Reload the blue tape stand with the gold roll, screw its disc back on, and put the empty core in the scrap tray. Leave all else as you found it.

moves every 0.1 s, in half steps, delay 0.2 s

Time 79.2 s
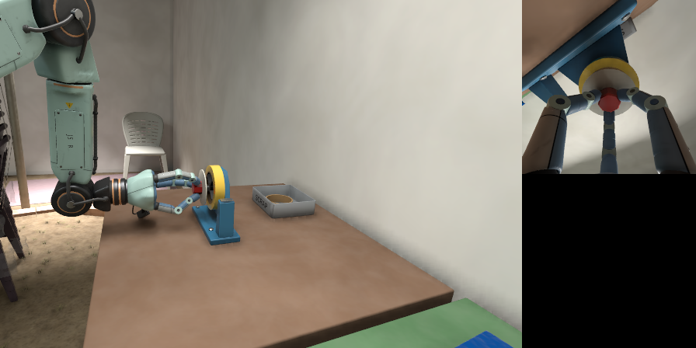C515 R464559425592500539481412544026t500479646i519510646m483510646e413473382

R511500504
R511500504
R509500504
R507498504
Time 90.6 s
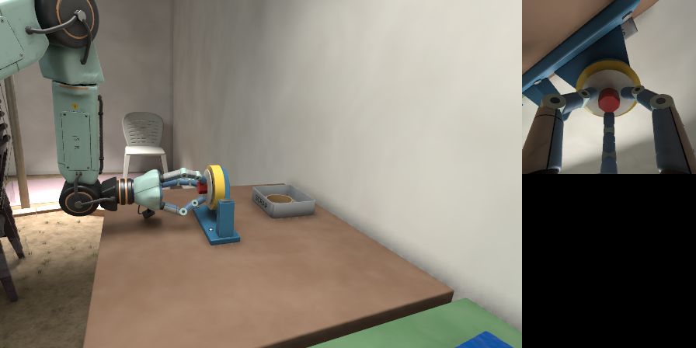C515 R467559427592500539481413545041t500472646i525514646m475515647e415474382

R500500500507500504500
R500498500509500504500t500505500i496498500m504497500
R500498500509500504500t500505500i496498500m505497500
R500500500515500507500t500500501i496498500m505498500
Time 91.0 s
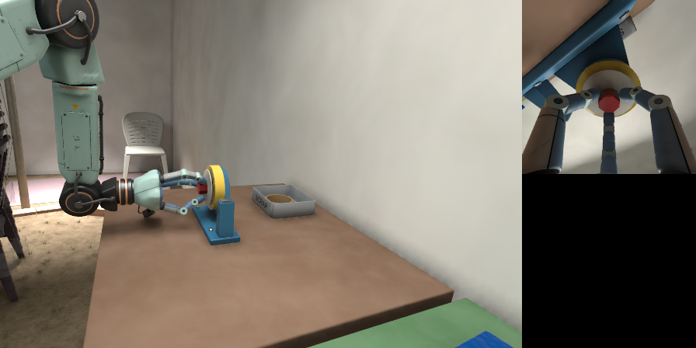C515 R467559427592500539482411541033t500476646i522513646m478512647e415474382

R500500500526500511500t500501500i499499500m501500500
R500500500556500524500t500509496i489494495m511493495
R500500500585500535500t500517492i480490489m519488489
R500500500596500542500t500517492i479489489m519486488
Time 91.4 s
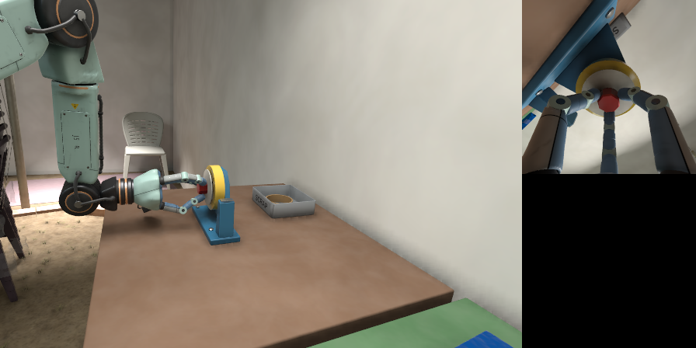C515 R467559427592500539489404524030t500477647i521511647m481512647e415474382

R500500500600500543500t500519491i478488487m521485486
R500500500601500543500t500521489i475486484m524483483
R498500500600500543500t500523488i474485483m525482482
R498500500600500543500
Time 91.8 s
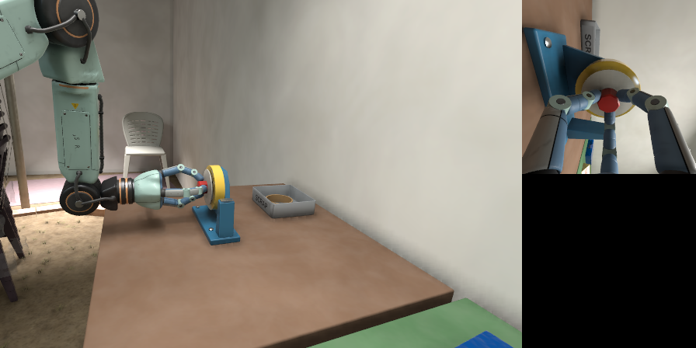C515 R467559427592500539519413454026t500479646i518511646m483511646e415474382

R498500500601500543500
R498500500600500541500t500522488
R498500500602500541500
R498500502601500543500
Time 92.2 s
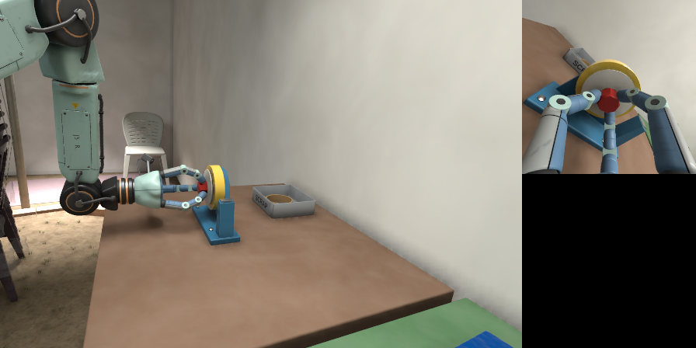C515 R467559427592500539538478410025t500479646i518511645m483511646e415473382

R498500502600500543500
R498500500601500543500m524481482
R498498500601500543500
R498498500600500543500
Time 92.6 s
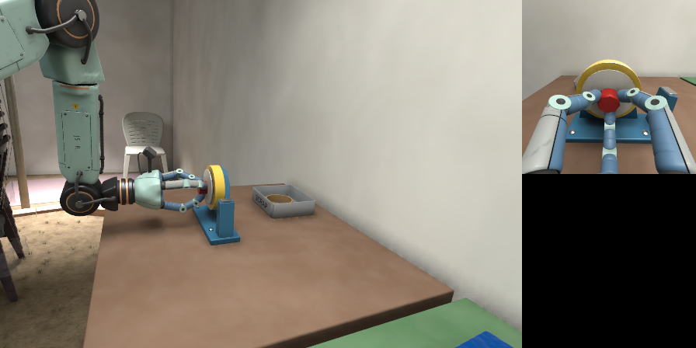C515 R467559427592500539532557424025t500479646i518511645m483511646e415474382

R498498500594500539500
R498498500560500524500
R498498500521500508500m524480482
hold
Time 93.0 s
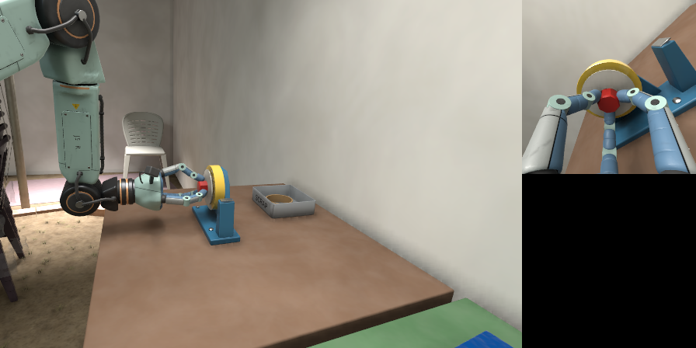C515 R467559427592500539508598481025t500479646i518511645m483511646e415474382

hold
R498498500496500497500t500511495i487491493m513489492
R498498500491500496500t500501500i500499500m501500500
R498498500485500493500t500498500i502501500m499501500
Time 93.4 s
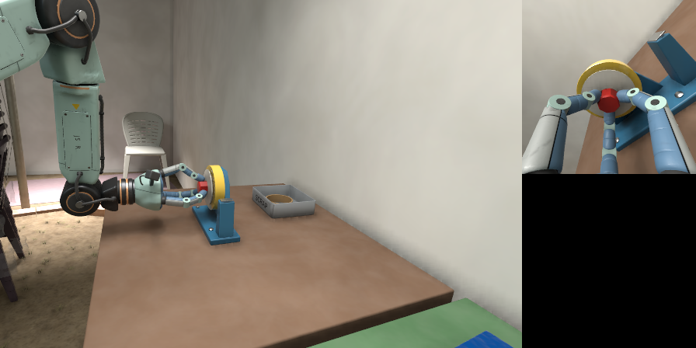C515 R467559427592500539507599485026t500479646i518511645m483511646e415474382

R498500500474500489500t500496500i503502500m497502500
R500500500444500476500t500494500i505502500m495502500
R500500500413500464500t500494500i505501500m494502500
R500500500402500458500t500497500m496501500
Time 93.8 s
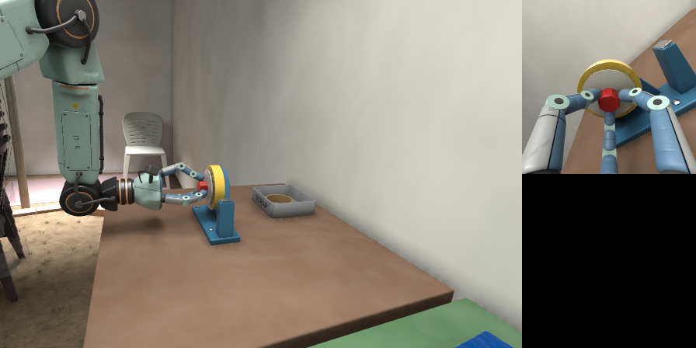C515 R467559427592500539514594468032t500476646i520514646m480513646e415474382

R500500500399500457500
R500500500399500457500
R500500500399500457500
R500500500399500457500
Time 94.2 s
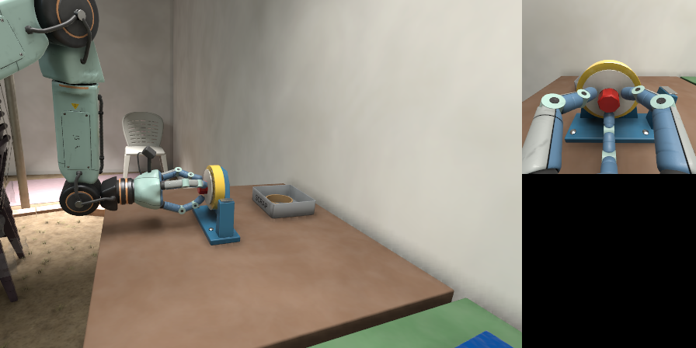C515 R467559427592500539536539415041t500472646i525514646m475514647e415474382

R500500500399500457500
R500500500400500457500
R500500500399500457500
R500500500399500457500
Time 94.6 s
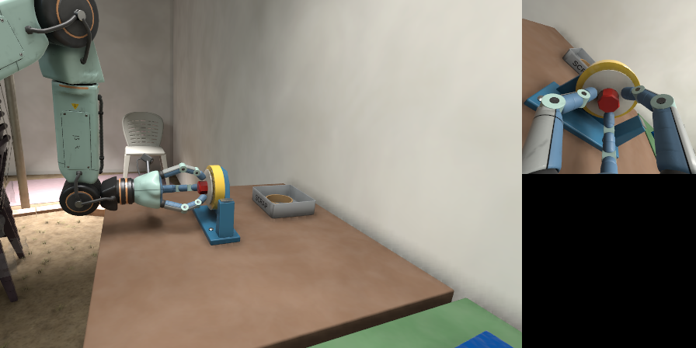C515 R467559427592500539535459416041t500472646i525515646m475514646e415474382

R500500500399500457500
R500500500399500457500
R500500500399500457500
R500500500400500457500
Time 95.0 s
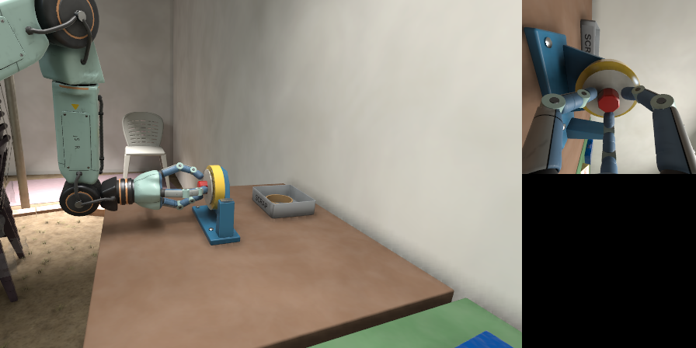C515 R467559427592499539511405472041t500472646i525515646m475514646e415474382

R500500500406500461500
R500500500440500476500
hold
hold
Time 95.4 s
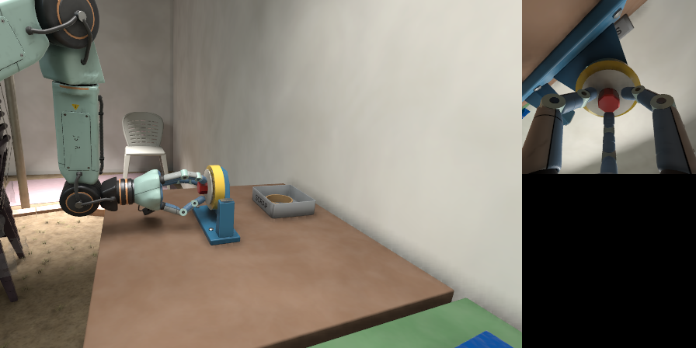C515 R467559427592500539482411541041t500472646i525515646m475514646e415474382

R500500500500500500500
hold
Rt500505500i496497500m504498500
R500500500504500501500t500509500i492495500
R500500500505500503500t500504500m504498500
R500500500507500504500t500499500i496498500m504497500
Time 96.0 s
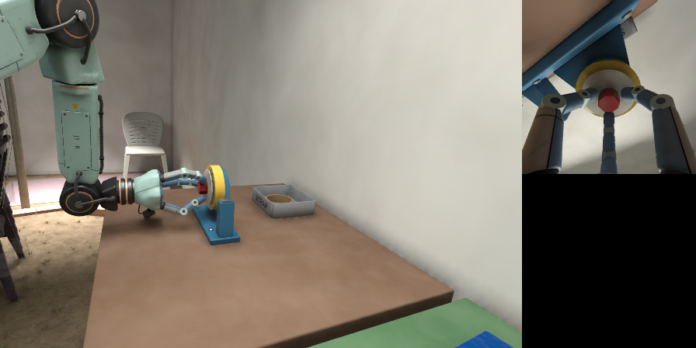C515 R467559427592500539481412544037t500474646i523513646m477514647e415474382

R500498500511500504500i501501500m504497500
R502500500517500507500t500501500i499500500m502499500
R502500500526500511500t500508498i490495496m508496496
R500500500554500523500t500512496i484491493m513493493
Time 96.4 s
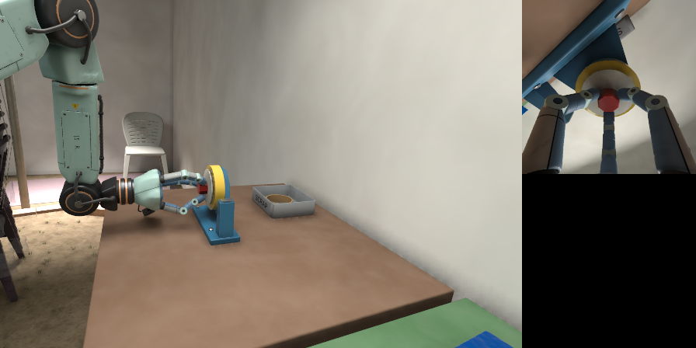C515 R467559427592500539484409537031t500475646i521511647m481511647e415474382

R500500500585500535500t500512495i483491492m514491492
R500500500598500542500t500513494i481491490m516490491
R500500500601500543500t500515493i478490488m518488489
R500500498601500543500t500517492i476488486m521487487
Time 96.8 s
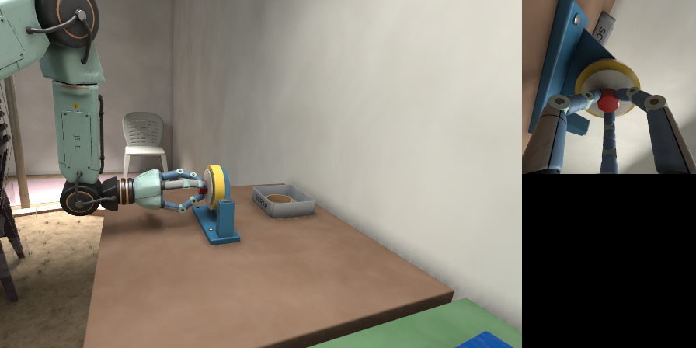C515 R467559427592500539504401490027t500478646i519509646m482511646e415474382

R500500498601500543500t500519491i474487484m524485485
R498500500600500543500t500521489i471486481m526484482
R498500500600500543500
R498500500601500543500i471487482
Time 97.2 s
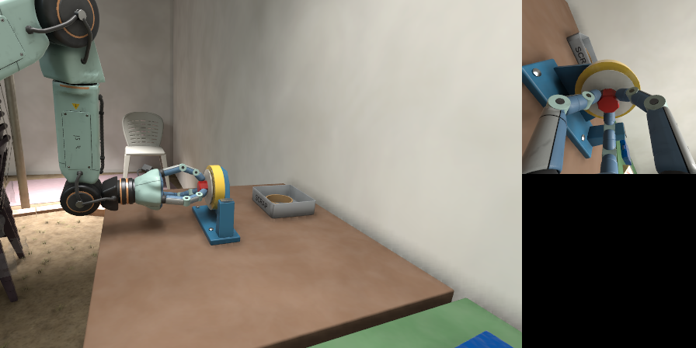C515 R467559427592500539532441426026t500478646i519509646m482511646e415474382

R498500500601500543500
R498500500600500543500
R498500500600500543500
R498500500601500543500
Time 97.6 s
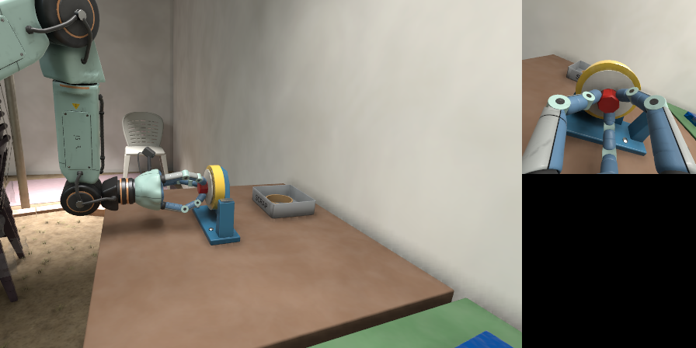C515 R467559427592500539538519410026t500479645i518509646m482511646e415474382

R498500500600500543500
R498500500600500543500
R498500502594500539500
R498500502558500524500
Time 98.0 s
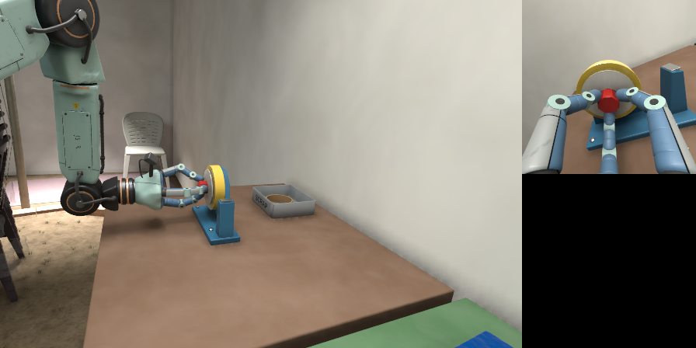C515 R467559427592500539520585452026t500479645i518509646m482511646e415474382

hold
R498498500504498501500
hold
hold
